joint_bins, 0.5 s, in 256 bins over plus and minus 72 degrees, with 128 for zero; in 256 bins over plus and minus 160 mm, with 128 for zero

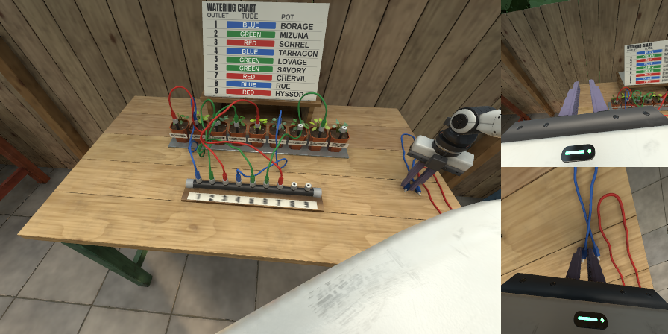R joints 65 94 -97 76 99 -58 42, 285 -673 18, 2 -3 -100, -89 -46 0, 13. L joints 95 50 -66 87 -104 51 -165, 700 217 505, 85 -39 -36, -42 -91 0, 24. Torso joints 402. Base. Head -25 49. Camera 140 -33 568, 59 -28 -76, -43 -90 0

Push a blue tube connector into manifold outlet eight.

110 127 143 127 130 131 127 0 127 129 128 129 127 127 129 48 133 128 128 128 128 128
